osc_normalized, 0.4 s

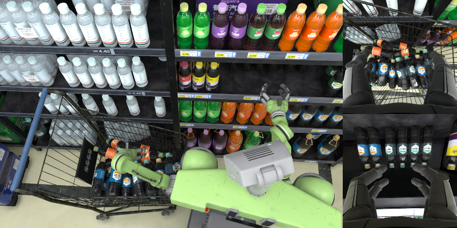R 582 -48 1229, 96 20 -18, -20 98 0, 55, tips 18 -36 147, 18 35 146, -18 35 146, -18 -35 146. L 208 585 953, 53 16 -83, 20 -98 -6, 126, tips 18 74 147, 18 -74 147, -18 -74 147, -18 74 147. Base. Camera -257 151 2432, 44 17 -88, 27 -96 -5

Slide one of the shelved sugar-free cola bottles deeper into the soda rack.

[0.290, 0.375, 0.169, 0.042, -0.177, 0.027, 0.13, 0.000, 0.000, 0.000, 0.000, 0.000, 0.000, 0.000, 0.000, 0.000, 0.000, 0.000, 0.000, 0.000, 0.000, 0.000, 0.000, 0.000, 0.000, -1.00, 0.000, 0.000, 0.000, 0.000, 0.000, 0.000, 0.000, 0.000, 0.000, 0.000, 0.000, 0.000, 0.000, 0.000, 0.000]
